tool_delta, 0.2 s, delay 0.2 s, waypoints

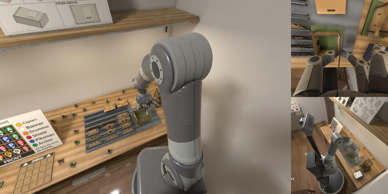R 1 685 464, 10 99 4, 90 -11 42, 0, tips 0 -13 175, 30 108 170, 0 9 178, -30 102 174. Base. Camera 1644, 0 77 64, 100 0 0

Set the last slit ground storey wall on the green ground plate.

R500499510501500500500t500513494i500500500m500480490r500508495 B500500500
